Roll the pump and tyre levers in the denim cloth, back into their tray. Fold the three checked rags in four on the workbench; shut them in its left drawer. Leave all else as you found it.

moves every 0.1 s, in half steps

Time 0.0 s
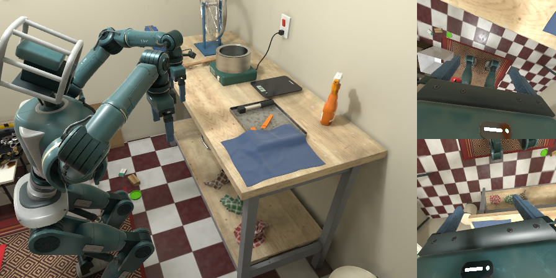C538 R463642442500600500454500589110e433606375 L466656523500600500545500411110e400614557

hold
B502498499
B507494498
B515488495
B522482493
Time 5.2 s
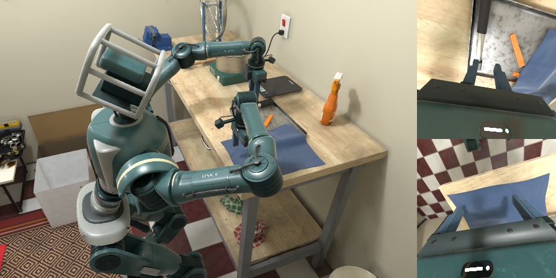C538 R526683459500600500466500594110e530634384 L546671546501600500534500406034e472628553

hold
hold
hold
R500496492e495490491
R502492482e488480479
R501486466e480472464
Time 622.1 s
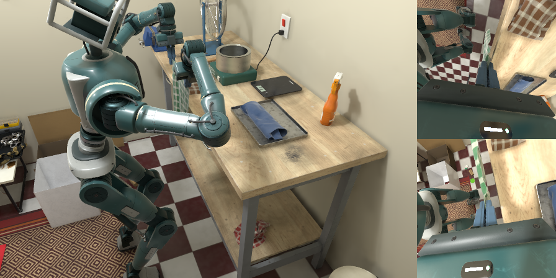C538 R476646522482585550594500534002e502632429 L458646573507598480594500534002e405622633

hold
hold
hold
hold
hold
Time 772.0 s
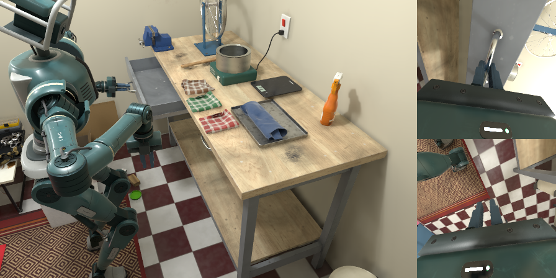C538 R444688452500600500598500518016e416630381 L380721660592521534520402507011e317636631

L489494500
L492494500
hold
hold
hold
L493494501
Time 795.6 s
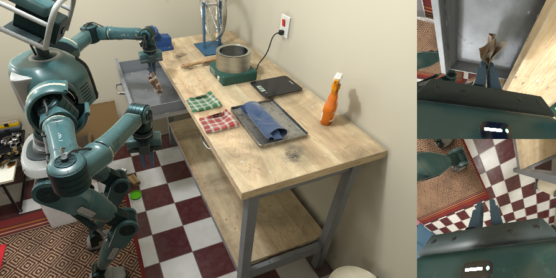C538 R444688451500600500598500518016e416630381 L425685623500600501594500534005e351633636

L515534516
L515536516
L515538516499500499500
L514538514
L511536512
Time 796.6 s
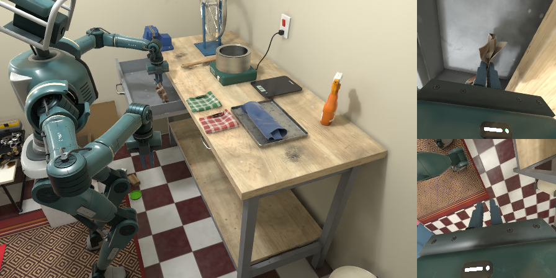C538 R444688451500600500598500518016e416630381 L430702628500600500594500534005e356639635

L503526500
L503526500
L501524501e507500499
L500520500
L500514500
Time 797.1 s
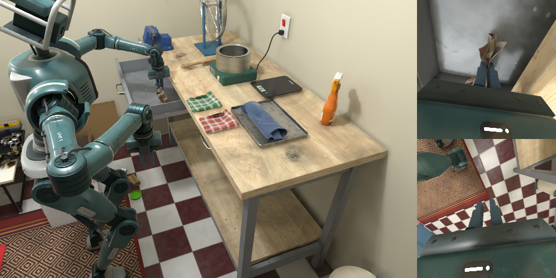C538 R444687451500600500598500518016e416629381 L431710628500600500594500535005e357640634

L500510500
hold
hold
hold
L497502500
L493504498
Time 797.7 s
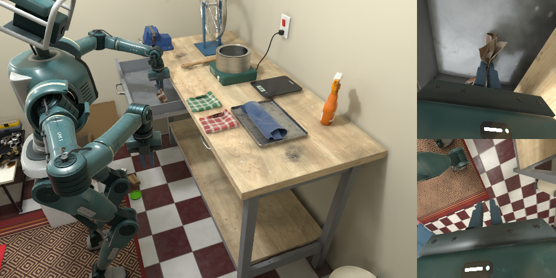C538 R444688451500600500598500518016e416630381 L431711628500600500594500535005e357640634

L489506497
L483508494
L480510491
L480510491
L479510492
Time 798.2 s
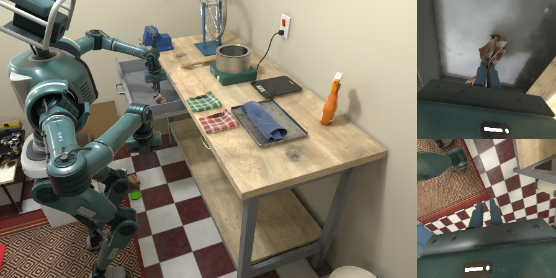C538 R444688451500600500598500518016e416630381 L426714627500600500594500535005e353641635

L479512492
L479516492
L482516493
L483516494
L483516494
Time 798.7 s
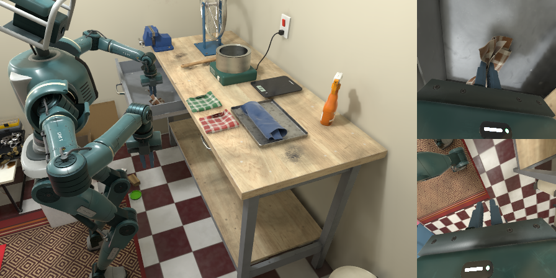C538 R444688451500600500598500518016e416630381 L421717625500600500594500535005e349641635

L482518493
L483520494
L486520494
L486520494
L487522495
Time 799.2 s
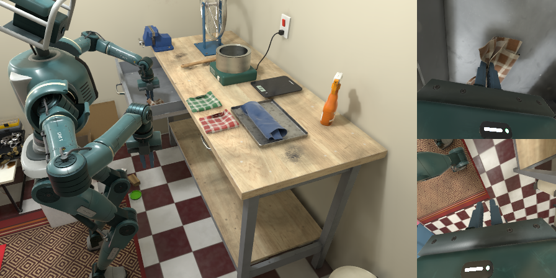C538 R444688451500600500598500518016e416630381 L416724623500600500594500535005e347642635

L487522495
L489520497
L492518497
L492516497
L494516497
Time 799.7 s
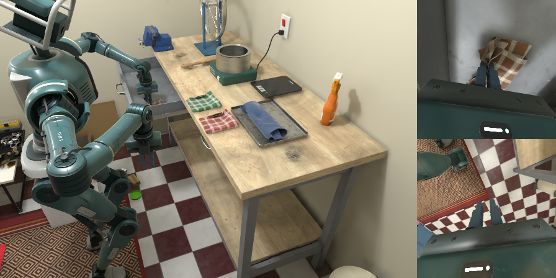C538 R444688451500600500598500518016e416630381 L414729622500600500594500535005e346644635

L494516497
L496512498
L494512500
L494514500
hold
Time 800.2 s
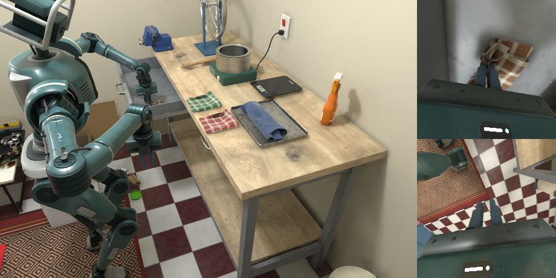C538 R444688451500600501598500518016e416629381 L413730622501600500594499535005e345644635

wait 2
L499510499499500501490
hold
L497508500
L496506498
L499504499
L499500499
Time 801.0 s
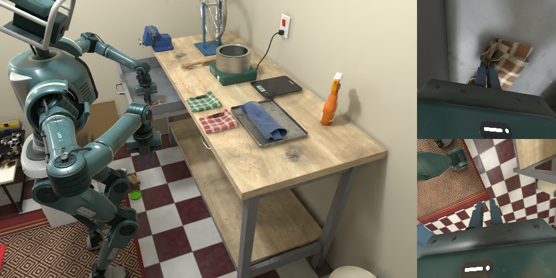C538 R444688451500600500598500518016e416630381 L413730622501600500594499535005e345644635

L499498499
L499496501
hold
hold
L501498499
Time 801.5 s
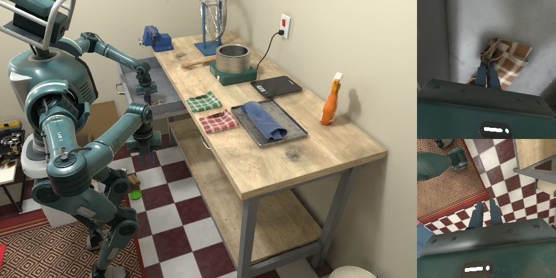C538 R444687451500600500598500518016e416630381 L413729622500600500594500535005e345644635

hold
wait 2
L500498500
L500494500
L500488500
L500482500
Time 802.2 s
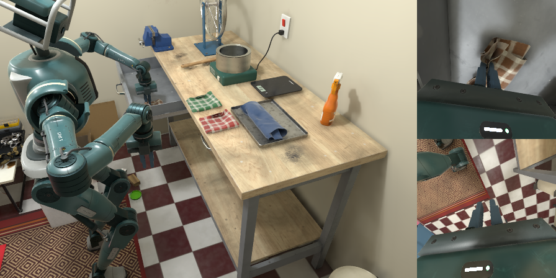C538 R444688451500600500598500518016e416630381 L413728622500600500594500535005e345643635

L500478500
L500476500
L499474501
L499474501
L500476500
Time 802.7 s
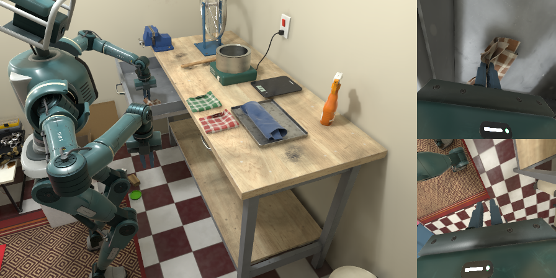C538 R444688451500600500598500518016e416630381 L413721622500600500594500535005e343641635

L501476499
L500478500
L500480500
L500486500
L500492500
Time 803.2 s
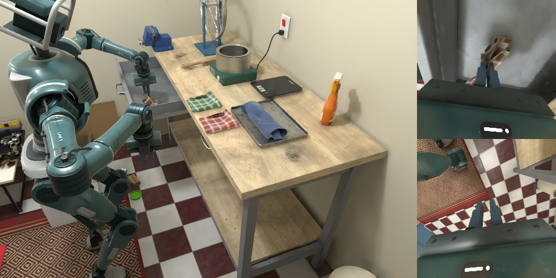C538 R444688451500600500598500518016e416630381 L413715622500600500594500535005e342640636

hold
hold
hold
L501498501500500500505
L504492502
L507484504
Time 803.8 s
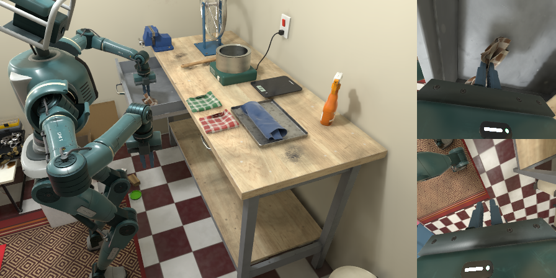C538 R444688451500600500598500518016e416630381 L413714622500600500594500535005e342639636

L510478504
L514474506
L517476509
L522480512
L528486512
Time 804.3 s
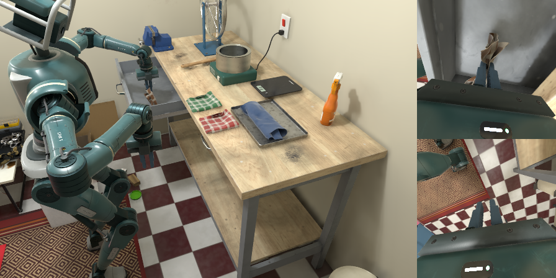C538 R444688451500600500598500518016e416630381 L418708624500600499594500535005e344639636

L529492511
L531498512e530494499
L531498512e534496498
L532496511
L531500512
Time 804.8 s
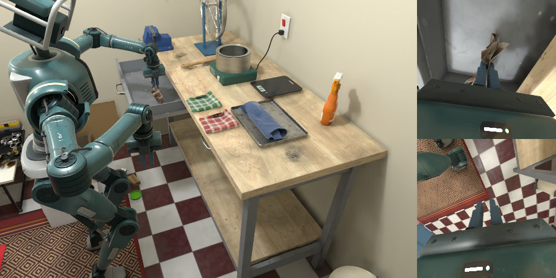C538 R444688451500600500598500518016e416630381 L426706627500600499594500535005e352639635

L529504511
L521510508
L514514506
L508516503
L504516502
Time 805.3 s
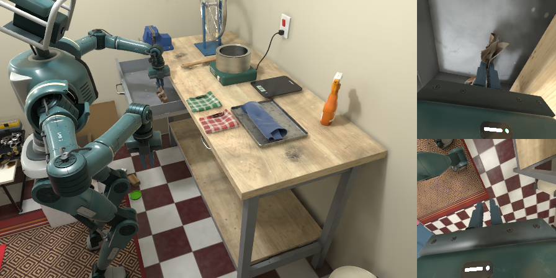C538 R444688451500600500598500518016e416630381 L432709629500600500594500535005e358640634

L501512501
L501506501
L500502500
hold
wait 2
L499502499
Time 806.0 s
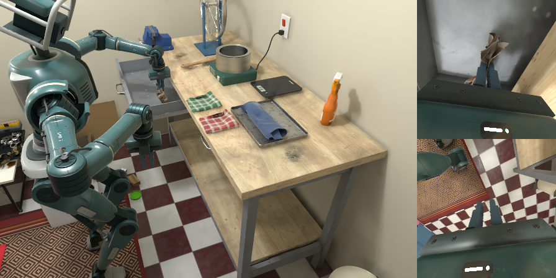C538 R444688451500600500598500518016e416630381 L432711629500600500594500535005e358641634

L494504497
L487506495
L483508494
L480510494
L479510492
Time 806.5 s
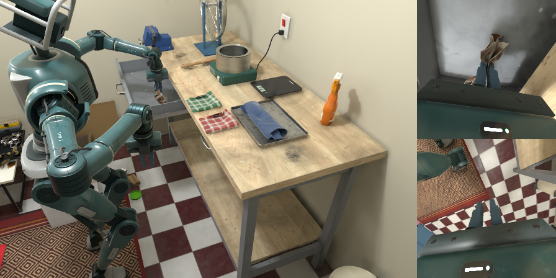C538 R444688451500600500598500518016e416630381 L429712628500600500594500535005e355641634

L479512492
L479514492
L480516491
L482516493
L482518493
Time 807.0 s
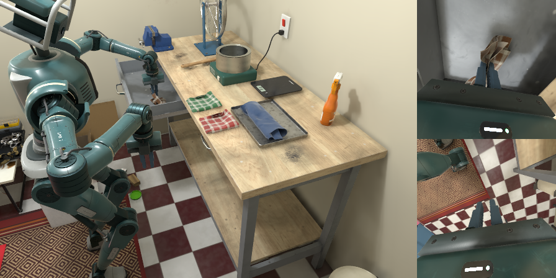C538 R444688451500600500598500518016e416630381 L423717626500600500594500535005e351642635

L482518493
L483518494
L485516495
L487518495
L487518495
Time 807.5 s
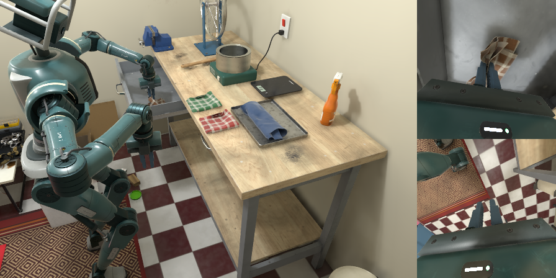C538 R444688451500600500598500518016e416630381 L419721624500600500594500535005e348642635

L487518495
L490518496
L492516497
L492514497
L493512498
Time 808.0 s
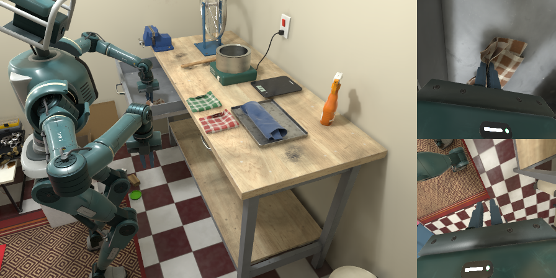C538 R444688451500600500598500518016e416630381 L416726623500600500594500535005e346643635

L494512497
L496512498
L496510498
L497508500
hold
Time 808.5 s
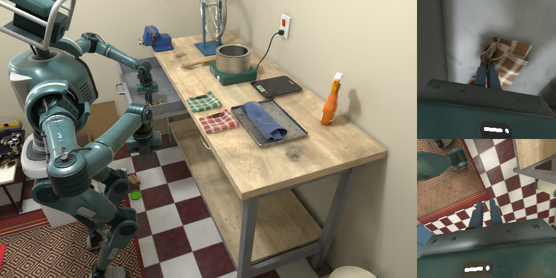C538 R444688451500600500598500518016e416630381 L414729623500600500594500535005e346644635

L500502500
hold
hold
L500500500500500500540
L500500500500500500540
L500498500500500500540
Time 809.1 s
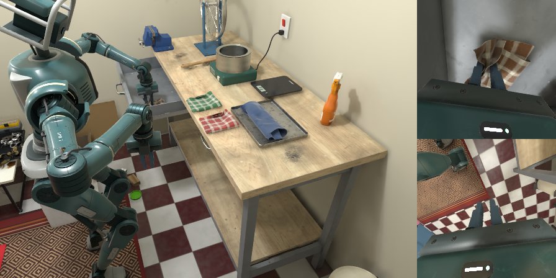C538 R444688451500600500598500518016e416630381 L414729623500600500594500535023e346644635

L500498500500500500540
L500500500500500500532
hold
hold
hold
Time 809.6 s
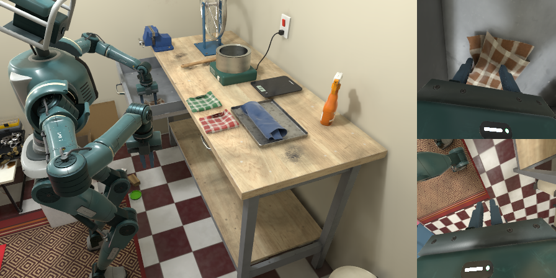C538 R444688451500600500598500518016e416630381 L414729623500600500594500535059e346644635

hold
L499498499
L497496500
L497496500
L499496499
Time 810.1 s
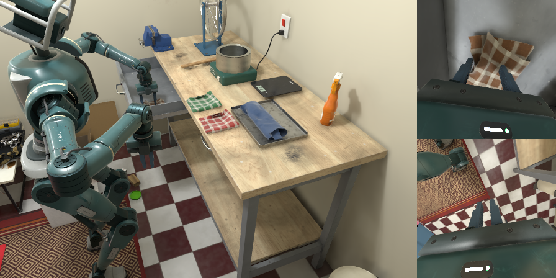C538 R444688451500600500598500518016e416630381 L414729623500600500594500535059e346644635

hold
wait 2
L500498500
L500494500
L500488500
L499482499
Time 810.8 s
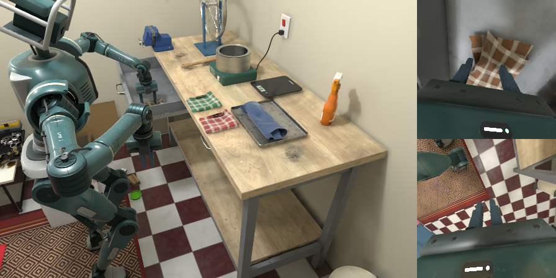C538 R444688451500600500598500518016e416630381 L414728623500600500594500535059e345643635

L499478499
L499478501
L500476500
L500476500
L500476500
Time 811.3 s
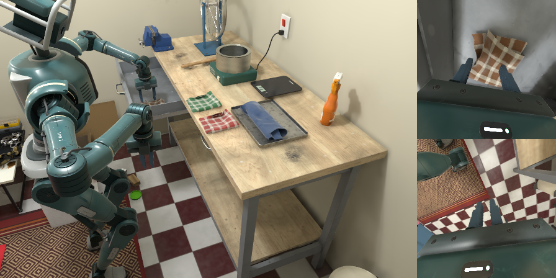C538 R444688451500600500598500518016e416630381 L414721622500600500594500535059e343641635

L500476500
L500478500
L500482500
L500488500
L500492500
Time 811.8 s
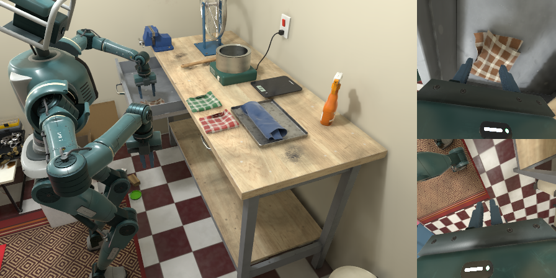C538 R444688451500600500598500518016e416630381 L413715622500600500594500535059e342640636

hold
hold
hold
L501492501500500500493
L503482500
L506468500
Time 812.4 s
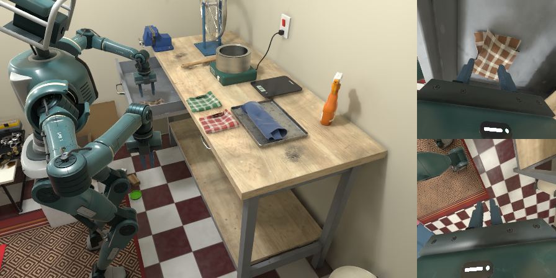C538 R444688451500600500598500518016e416630381 L414713623500600500594500535052e342639636

L508454500
L510444499
L513440499
L514438497e510484502
L517440495500502500500e513482502
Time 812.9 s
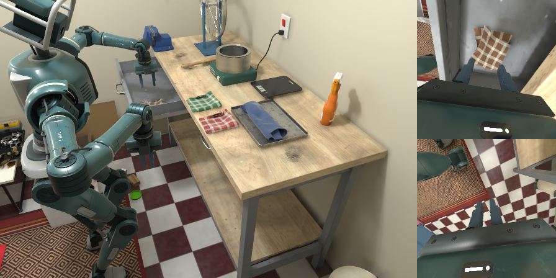C538 R444688451500600500598500518016e416630381 L417697622501600500594500535052e343636636

L521448488500510500500
L527454485501518499500
L530464482501526499500
L533470479501532499500
L534472475500534497500
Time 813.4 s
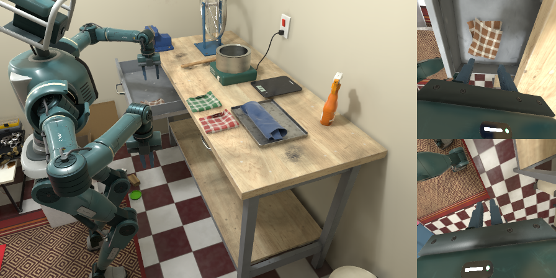C538 R444688451500600500598500518016e416630381 L424686618502600501599498516052e350634636

L536474474500534497500
L537474472500536497500
L539474474502536496500
L539476474502534496500
L539480474501534499500
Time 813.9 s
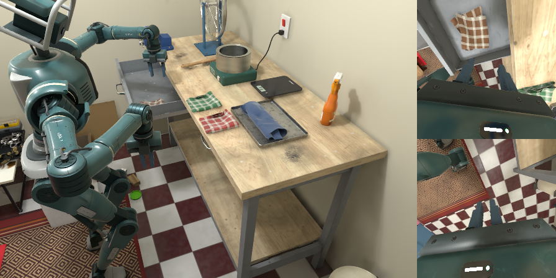C538 R444688451500600500598500518016e416630381 L434678610505600500598495482052e361632634

L542484471501534499500
L549488470502534496500
L556492466502534496500
L560498464500534497500e558494477
L564502463500534497500e561494474
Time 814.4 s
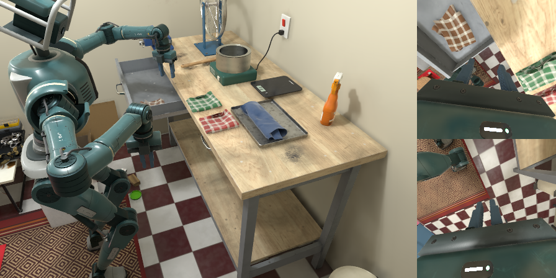C538 R444687451500600500598500518016e416630381 L447675602507600500589494454052e375631629

L566504462502534496500e557496467
L566506462502534496500
L566506462502534496500
L566506462502534496500
L564504463502534496500
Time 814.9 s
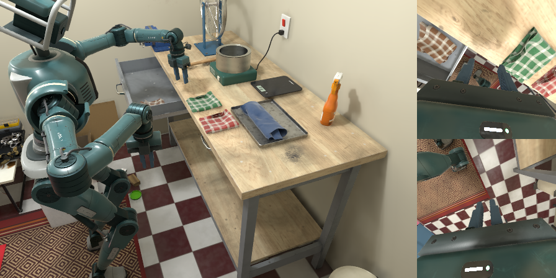C538 R444688451500600500598500518016e416630381 L465677592509600498568492427052e392631619

L564504463502534496500
L566506462502534496500
L560506464500532497500
L552504470500528497500
L537502478500520497500
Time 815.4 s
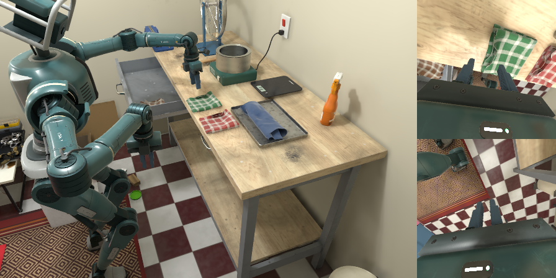C538 R444688451500600500598500518016e416630381 L484678581510599495539491409052e406631604

L523500486501510499500
L511500495501504499500
hold
hold
hold
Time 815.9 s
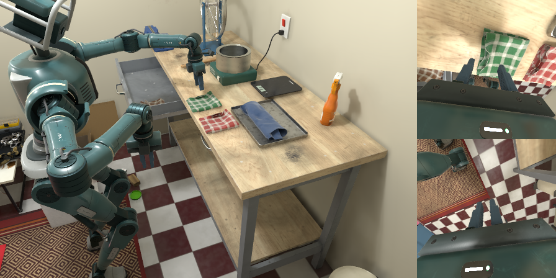C538 R444688451500600500598500518016e416630381 L487678579511599495535492407052e408631601

L500504500500500500504
L499508499
L500514497
L502520496
L502526496
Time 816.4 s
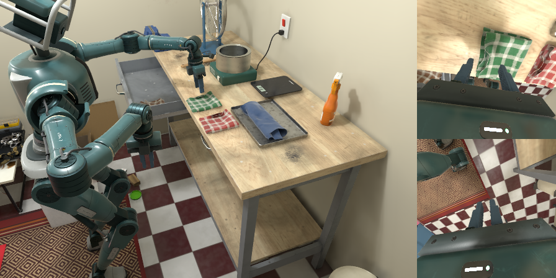C538 R444688451500600500598500518016e416630381 L487682578511599495535492407056e408632600

L502530496
L502530496
L502524496
L500520497
L500516500
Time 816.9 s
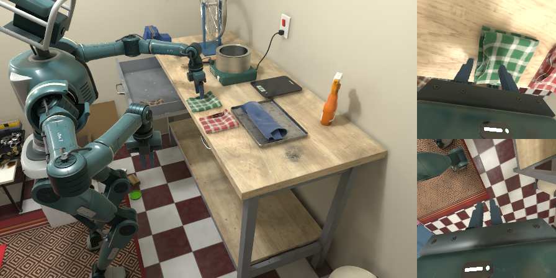C538 R444688451500600500598500518016e416630381 L487689577511599495535492407056e408636600

L500516500
L500516500
L500514500
L500512500
L500508500
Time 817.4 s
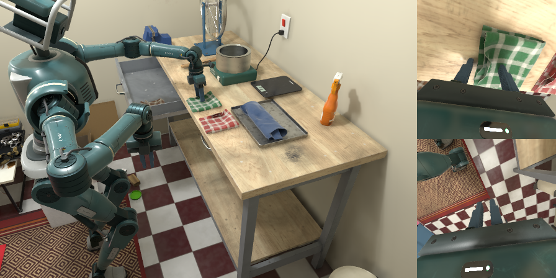C538 R444688451500600500598500518016e416630381 L487693577511599495535492407056e408638600

L500504500
L500502500
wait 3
L500502500
L500506500
hold
hold
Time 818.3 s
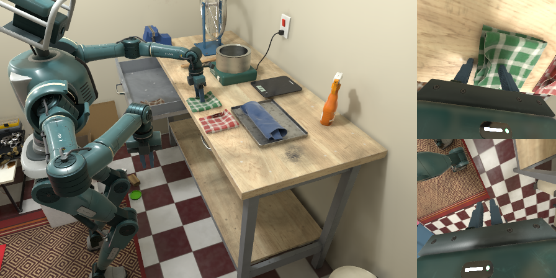C538 R444687451500600500598500518016e416630381 L487693577511599495535492407056e408638600

L500504500500500500495
hold
L500504497499500499495
hold
L500504497497500500495
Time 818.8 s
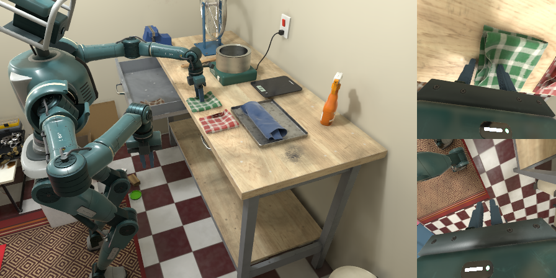C538 R444688451500600500598500518016e416630381 L487693578511599496535492407044e408638600

hold
L502504496500500500495
hold
L502502496499502499495
hold
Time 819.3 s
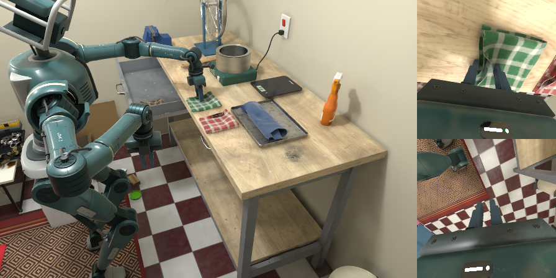C538 R444688451500600500598500518016e416630381 L487694577512599495534492406034e408638600

L500502500499500501495
hold
L500502500500500500495
hold
L500502503500500500495
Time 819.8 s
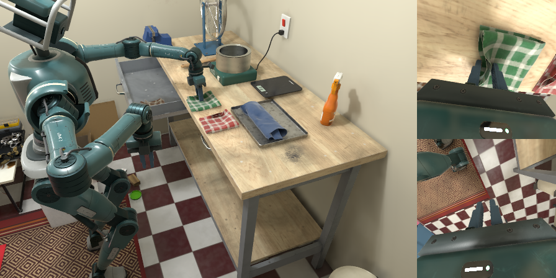C538 R444688451500600500598500518016e416630381 L487694577511599495534491406024e408638600

hold
L500502503500500500495
hold
L499504501500500500496
hold
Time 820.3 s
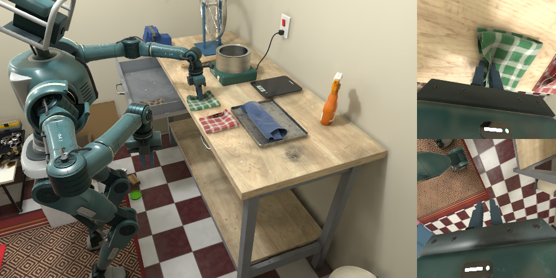C538 R444688451500600500598500518016e416630381 L487693577512599494534491406012e408638600

L500504500501500501497
hold
L501504501500500500497
hold
L500506500
hold
L500506500501500501497
